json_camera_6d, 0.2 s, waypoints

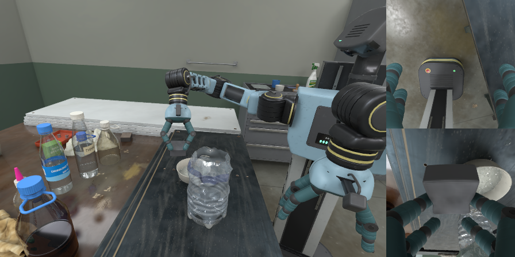R -48 57 594, 0 99 -11, 100 1 10, 34, tips 19 -24 131, 19 26 132, -19 22 131, -19 -22 131. L 242 174 355, -4 92 39, -89 -21 41, 112, tips 19 66 131, 19 -66 131, -19 -66 131, -19 66 131. Camera 440, 4 -92 -39
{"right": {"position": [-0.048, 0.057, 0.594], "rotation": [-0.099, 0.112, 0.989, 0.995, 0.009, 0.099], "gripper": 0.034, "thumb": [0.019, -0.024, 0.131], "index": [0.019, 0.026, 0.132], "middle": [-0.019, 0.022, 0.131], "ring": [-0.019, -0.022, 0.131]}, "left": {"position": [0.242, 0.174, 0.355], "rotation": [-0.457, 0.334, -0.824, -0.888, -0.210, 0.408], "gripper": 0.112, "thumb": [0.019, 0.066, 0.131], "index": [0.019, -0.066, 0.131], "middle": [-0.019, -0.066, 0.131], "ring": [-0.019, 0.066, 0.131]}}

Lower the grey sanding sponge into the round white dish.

{"right": {"position": [-0.009, 0.076, 0.568], "rotation": [-0.207, 0.125, 0.970, 0.976, -0.049, 0.214], "gripper": 0.019, "thumb": [0.019, -0.022, 0.131], "index": [0.019, 0.022, 0.131], "middle": [-0.019, 0.022, 0.131], "ring": [-0.019, -0.022, 0.131]}, "left": {"position": [0.242, 0.174, 0.355], "rotation": [-0.458, 0.333, -0.825, -0.888, -0.211, 0.408], "gripper": 0.112, "thumb": [0.019, 0.066, 0.131], "index": [0.019, -0.066, 0.131], "middle": [-0.019, -0.066, 0.131], "ring": [-0.019, 0.066, 0.131]}}
